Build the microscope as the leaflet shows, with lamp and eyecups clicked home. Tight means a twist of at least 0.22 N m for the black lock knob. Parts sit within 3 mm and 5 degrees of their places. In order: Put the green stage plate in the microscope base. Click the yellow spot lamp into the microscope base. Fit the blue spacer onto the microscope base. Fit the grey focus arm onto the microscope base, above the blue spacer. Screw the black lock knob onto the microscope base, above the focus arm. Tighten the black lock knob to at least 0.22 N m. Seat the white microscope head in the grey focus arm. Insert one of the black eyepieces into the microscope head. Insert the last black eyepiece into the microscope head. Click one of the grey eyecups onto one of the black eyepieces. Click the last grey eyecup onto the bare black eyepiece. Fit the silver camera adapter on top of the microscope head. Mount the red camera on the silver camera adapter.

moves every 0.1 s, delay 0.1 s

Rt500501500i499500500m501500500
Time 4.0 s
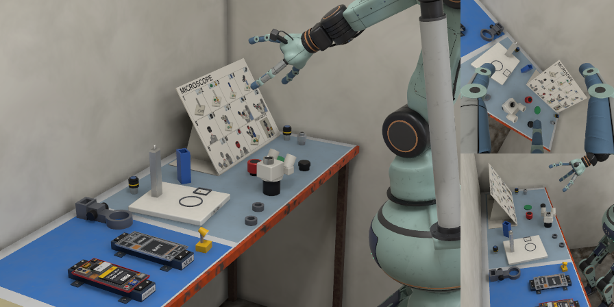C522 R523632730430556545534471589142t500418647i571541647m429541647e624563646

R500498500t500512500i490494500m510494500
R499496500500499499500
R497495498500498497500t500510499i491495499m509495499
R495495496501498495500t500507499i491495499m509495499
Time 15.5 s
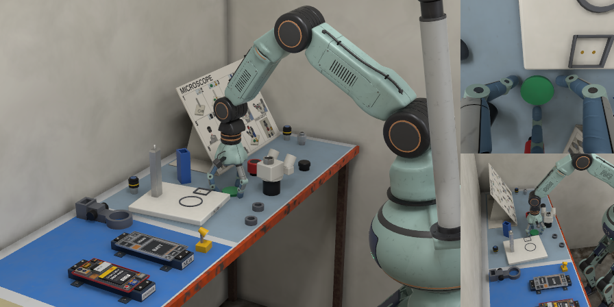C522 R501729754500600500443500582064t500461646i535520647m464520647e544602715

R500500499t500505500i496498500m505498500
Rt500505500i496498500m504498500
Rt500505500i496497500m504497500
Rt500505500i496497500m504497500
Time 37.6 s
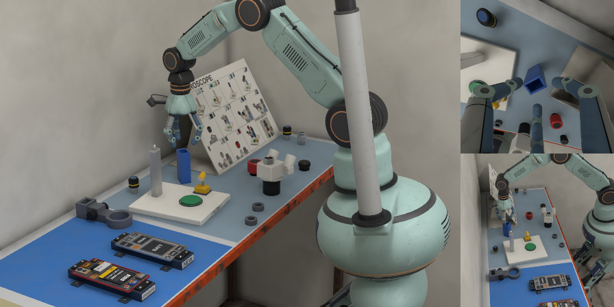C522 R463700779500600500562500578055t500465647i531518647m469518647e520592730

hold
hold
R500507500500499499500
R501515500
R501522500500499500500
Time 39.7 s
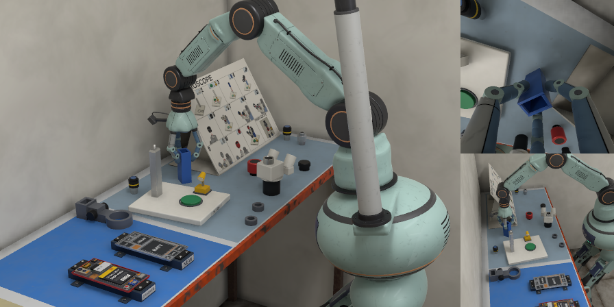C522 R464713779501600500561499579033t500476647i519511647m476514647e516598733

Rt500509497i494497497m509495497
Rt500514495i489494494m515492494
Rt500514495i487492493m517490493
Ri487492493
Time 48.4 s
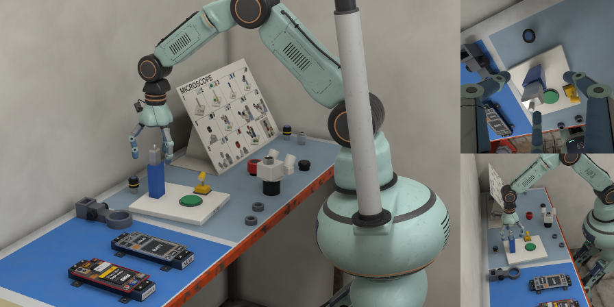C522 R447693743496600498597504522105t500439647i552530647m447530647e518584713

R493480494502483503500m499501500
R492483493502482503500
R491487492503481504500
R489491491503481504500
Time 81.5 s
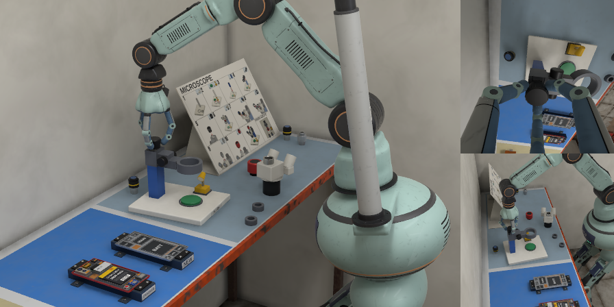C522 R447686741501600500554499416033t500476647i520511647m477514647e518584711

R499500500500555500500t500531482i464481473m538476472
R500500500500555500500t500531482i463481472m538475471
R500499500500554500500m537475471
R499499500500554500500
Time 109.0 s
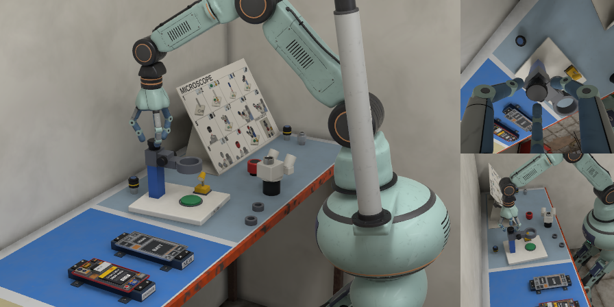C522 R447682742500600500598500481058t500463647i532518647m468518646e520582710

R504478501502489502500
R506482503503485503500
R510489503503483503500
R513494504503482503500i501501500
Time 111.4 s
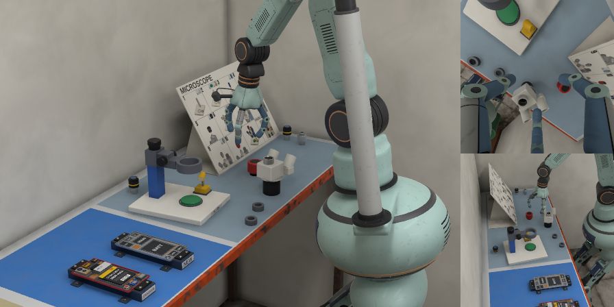C522 R513687756491599507521496598079t500452647i541524647m459524646e555563702

R535507505500482496500
R532507505500482495500
R528507504499483495500
R525508503498483496500
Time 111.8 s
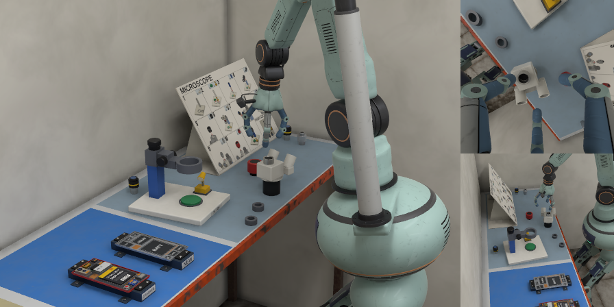C522 R530690758495600503491496600079t500452647i541524647m459524646e556562704

R519509502498485496500
R511508502499488496500
R505506501500492498500
R501505500500496499500
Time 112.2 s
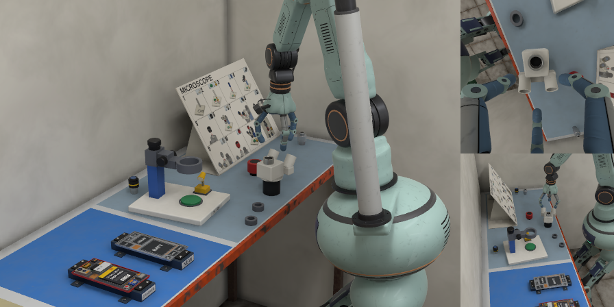C522 R535694759499600500473499596079t500452647i541524647m459524646e555563707

R500504500
R500502501500499500500
R500501500500499500500
hold
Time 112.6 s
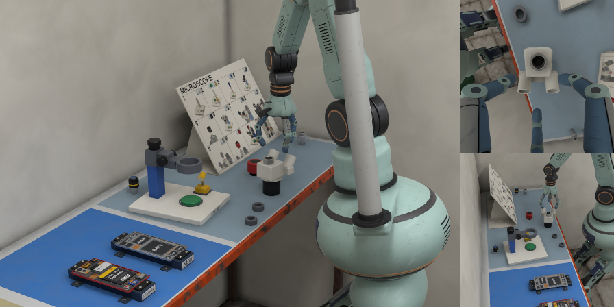C522 R536695759500600500470500595079t500452647i541524647m459524646e555564708

R500500500
hold
hold
R499506501
R498513502
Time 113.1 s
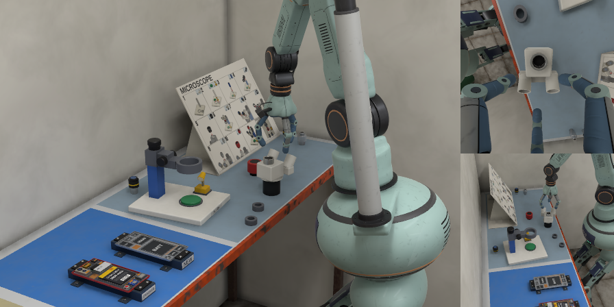C522 R536696759500600500470500595079t500452647i541524647m459524646e554564709

R498521502
R499526502
R500528501
R500527500
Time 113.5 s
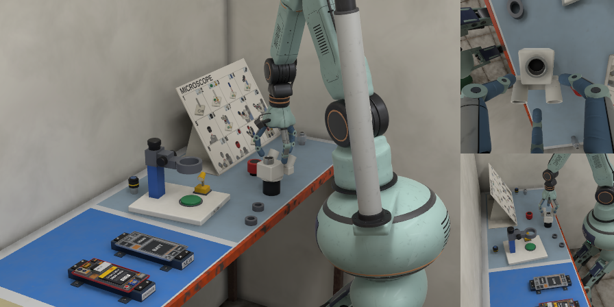C522 R535707759500600500470500595079t500452647i541524647m459524646e549569718

R500522499500499500500
R500515499
R500507500500500500500
hold
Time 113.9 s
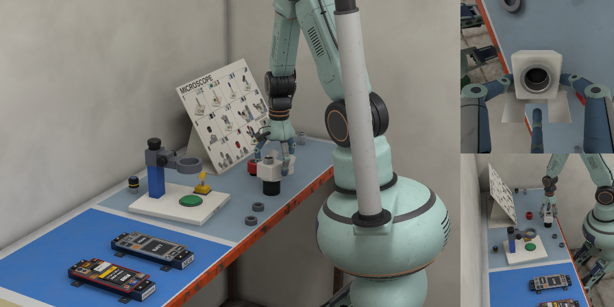C522 R535714759500600500469500595079t500452647i541524647m459524646e546572724

R500500500
Rt500505500i496498500m504498500
hold
Rt500505500i496497500m504498500
Rt500505500i496497500m504498500
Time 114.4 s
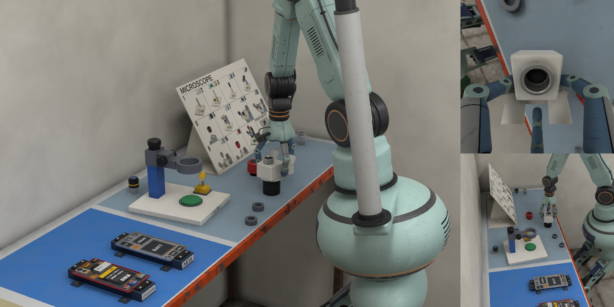C522 R535714759500600500469500595071t500457647i538522647m462522646e546572724

Rt500505500i495497500m504498500
Rt500505500i495498500m504498500
Rt500499500i495498500m504497500
Ri500500499m504497500
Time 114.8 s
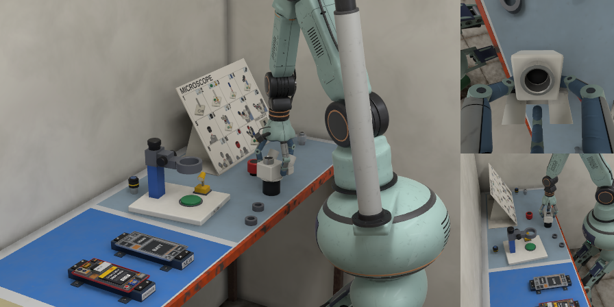C522 R535714759500600500469500595063t500460647i534520647m466520646e546572724

Rm504497500
Ri501500500m504498500
Rm504498500
Rm504498500
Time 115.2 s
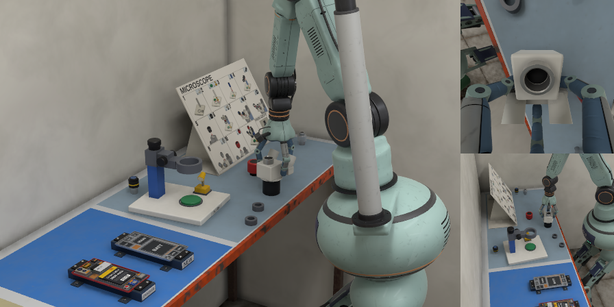C522 R535714759500600500469500595061t500458647i535521647m471517646e546572724

Rm504498500
Rm504498500
Rm504498500
Rm504498500
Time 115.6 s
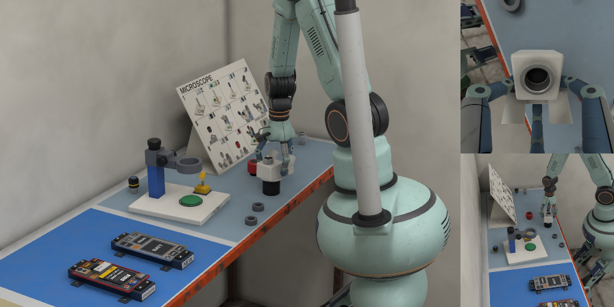C522 R535714759500600500469500595058t500458647i535521647m476514646e546572724

Rm504498500
Rm504498500
Rm504498500
Rm504497500
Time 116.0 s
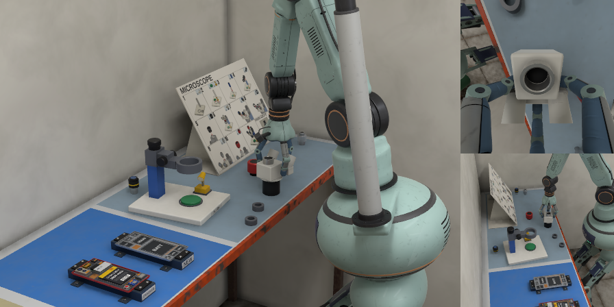C522 R535714759500600500469500595054t500458647i535521647m480512646e546572724

Rm504497500
Rm504497500
Rt500509498i489494497m510494495
Rt500528491i467481485m529483479
Rt500542479i452472466m542476457
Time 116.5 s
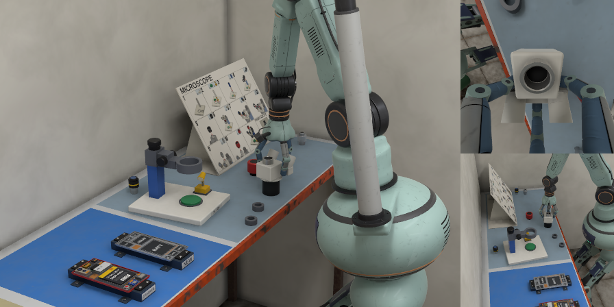C522 R535714759500600500469500595048t500460646i533519646m484509646e546572724

Rt500545475i449470459m544475449
Rt500544476i450470460m544475450
Rm543474451
Rt500542477m543474452
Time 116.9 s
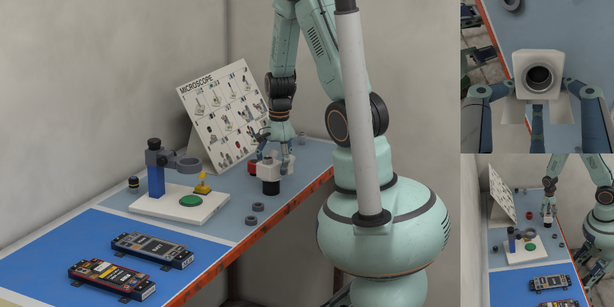C522 R535714759500600500469500595045t500463645i531520646m485509645e546572724

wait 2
R500492500500501500500
R499483499500503500500
R495473497500508500500
R489463495500514501500
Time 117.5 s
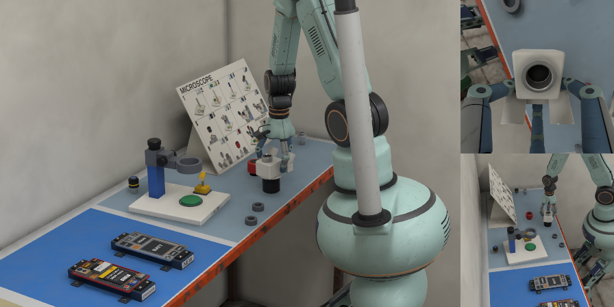C522 R535709759500600500473500596045t500463645i532520646m485509645e548569718

R482459492500517501500
R477461489499517501500
R472463487499518501500
R470467484499518501500
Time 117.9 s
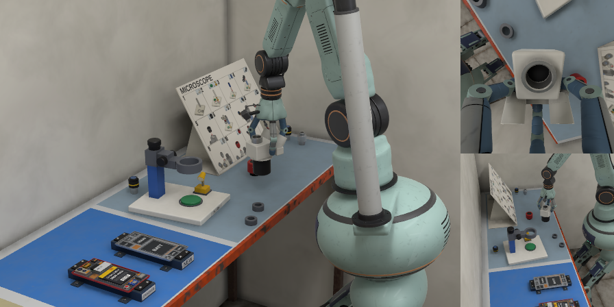C522 R526693755500600501498499600045t500463645i532520646m485509645e554563704

R467469482500519502500
R466471481500519502500
R465474480499518502500
R465477479499518502500
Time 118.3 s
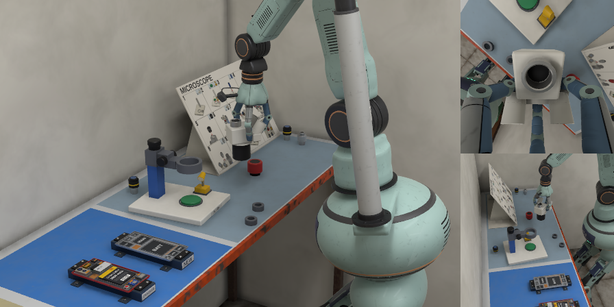C522 R512680747500600502526498597045t500463645i532520646m485509645e558561697

R464479478499519501500
R464481477499519501500
R466485477499518502500
R466488477499518502500
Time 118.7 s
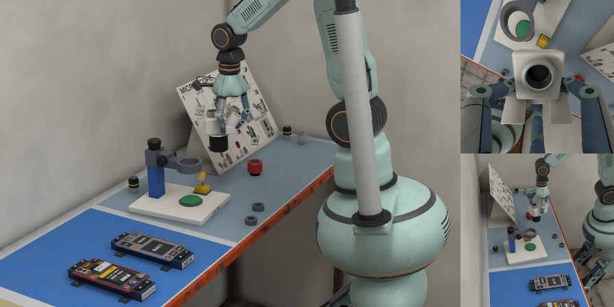C522 R496672738500600502552499585045t500463645i532520646m485509645e556562696

R468493478499518502500
R472497480499518502500
R479502485499516502500m543475453
R485505489499513501500
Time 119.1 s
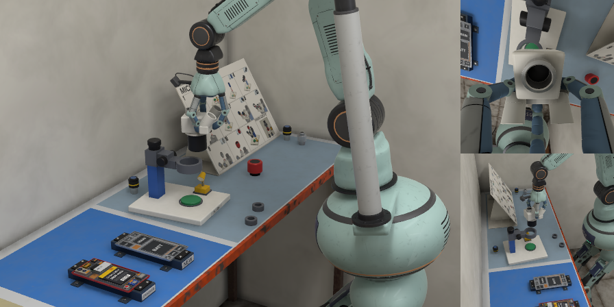C522 R483671729499600501573500568045t500463645i532520646m485509645e551563698

R493506494499508501500
R498504498500504501500
R500502500500502501500
R500501500
